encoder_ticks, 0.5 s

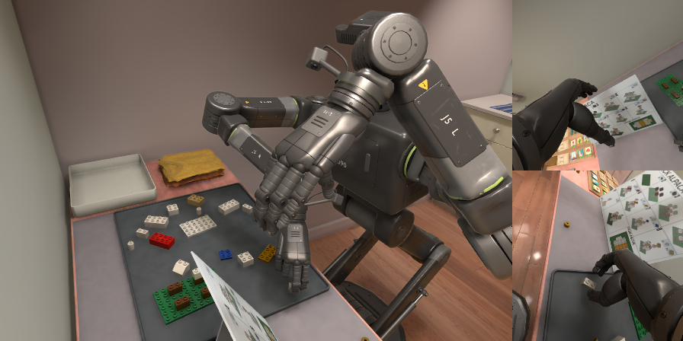R joints 106 10 -107 114 57 -50 64, 376 120 52, 0 0 -100, 56 83 0, 36, tips 15 21 124, 24 72 125, 7 72 125, -10 40 66, -21 39 60. L joints 111 42 -51 90 71 -111 38, 525 259 397, 0 0 -100, -100 0 0, 96, tips 15 12 123, 21 -106 124, 4 -106 125, -13 -107 122, -28 -104 102. Torso joints 205. Base. Camera 782 545 656, -48 -73 -48, -84 54 2
3256,2161,825,3343,2697,1478,2772,36,15,21,124,24,72,125,7,72,125,-10,40,66,-21,39,60,3308,2528,1468,3068,2857,784,2477,96,15,12,123,21,-106,124,4,-106,125,-13,-107,122,-28,-104,102,205,0,0,2048

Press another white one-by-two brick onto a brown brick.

3251,2163,822,3343,2689,1480,2772,35,15,24,124,24,70,125,7,70,125,-10,40,66,-21,39,59,3308,2528,1468,3068,2857,784,2477,96,15,12,123,21,-106,124,4,-106,125,-13,-107,122,-28,-104,102,205,0,0,2048
